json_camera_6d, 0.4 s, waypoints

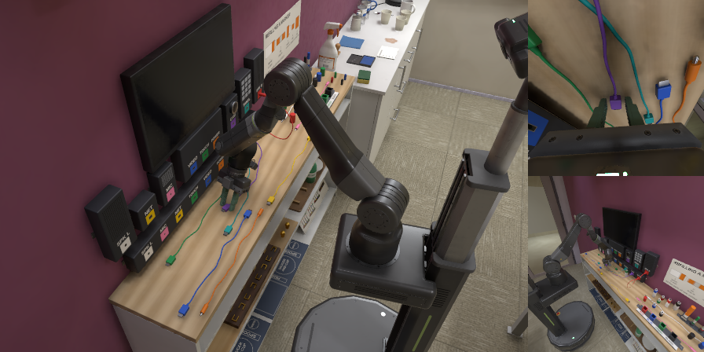R -129 102 1520, -27 89 36, 79 42 -45, 32. Base. Camera 1113, 0 -74 -67
{"arm": {"position": [-0.129, 0.102, 1.520], "rotation": [0.554, -0.164, 0.817, 0.789, 0.416, -0.452], "gripper": 0.032}, "base": [0.000, 0.000, 0.000]}

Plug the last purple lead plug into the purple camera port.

{"arm": {"position": [-0.129, 0.101, 1.519], "rotation": [0.554, -0.172, 0.815, 0.789, 0.421, -0.448], "gripper": 0.000}, "base": [0.000, 0.000, 0.001]}
